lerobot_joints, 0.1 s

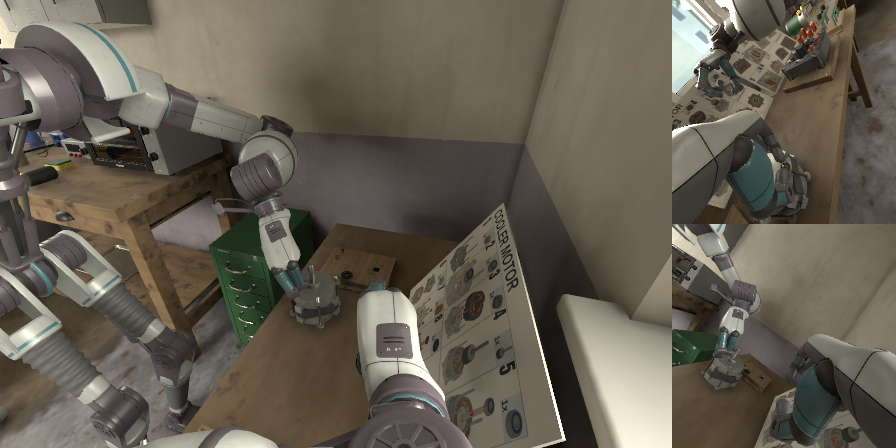R joints 76 30 -42 71 119 -80 -76, 771 -63 169, -9 56 -82, -14 81 57, 19, tips 24 31 133, 25 86 135, 8 54 93. L joints 71 54 -67 132 40 -65 22, 554 96 76, 12 12 -99, -64 77 1, 3, tips 24 -41 133, 27 -75 135, 8 -54 90. Torso joints 458. Base. Camera 811 -359 535, -27 82 -51, 96 28 -4
{"right_j1.pos": 76.5, "right_j2.pos": 29.9, "right_j3.pos": -42.4, "right_j4.pos": 71.5, "right_j5.pos": 119.2, "right_j6.pos": -80.0, "right_j7.pos": -76.1, "right_grip.pos": 16, "right_thumb_x.pos": 24.4, "right_thumb_y.pos": 30.7, "right_thumb_z.pos": 133.4, "right_index_x.pos": 25.4, "right_index_y.pos": 86.2, "right_index_z.pos": 135.1, "right_middle_x.pos": 8.4, "right_middle_y.pos": 54.2, "right_middle_z.pos": 92.5, "left_j1.pos": 70.6, "left_j2.pos": 54.0, "left_j3.pos": -66.5, "left_j4.pos": 131.8, "left_j5.pos": 39.8, "left_j6.pos": -64.9, "left_j7.pos": 21.7, "left_grip.pos": 3, "left_thumb_x.pos": 24.0, "left_thumb_y.pos": -41.3, "left_thumb_z.pos": 133.3, "left_index_x.pos": 26.5, "left_index_y.pos": -75.3, "left_index_z.pos": 135.0, "left_middle_x.pos": 8.5, "left_middle_y.pos": -54.3, "left_middle_z.pos": 89.9, "t1.pos": 457.8, "forward.pos": 0.0, "left.pos": 0.0, "turn_left.pos": 0.0}

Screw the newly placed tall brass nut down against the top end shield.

{"right_j1.pos": 76.5, "right_j2.pos": 29.9, "right_j3.pos": -42.4, "right_j4.pos": 71.4, "right_j5.pos": 119.2, "right_j6.pos": -80.0, "right_j7.pos": -76.2, "right_grip.pos": 16, "right_thumb_x.pos": 24.4, "right_thumb_y.pos": 30.1, "right_thumb_z.pos": 133.4, "right_index_x.pos": 25.4, "right_index_y.pos": 86.2, "right_index_z.pos": 135.0, "right_middle_x.pos": 8.4, "right_middle_y.pos": 54.8, "right_middle_z.pos": 92.7, "left_j1.pos": 66.3, "left_j2.pos": 47.5, "left_j3.pos": -64.2, "left_j4.pos": 134.4, "left_j5.pos": 24.1, "left_j6.pos": -84.7, "left_j7.pos": 46.0, "left_grip.pos": 0, "left_thumb_x.pos": 24.0, "left_thumb_y.pos": -45.3, "left_thumb_z.pos": 133.3, "left_index_x.pos": 26.5, "left_index_y.pos": -71.3, "left_index_z.pos": 135.0, "left_middle_x.pos": 8.4, "left_middle_y.pos": -54.4, "left_middle_z.pos": 92.5, "t1.pos": 457.8, "forward.pos": 0.0, "left.pos": -0.1, "turn_left.pos": 0.0}
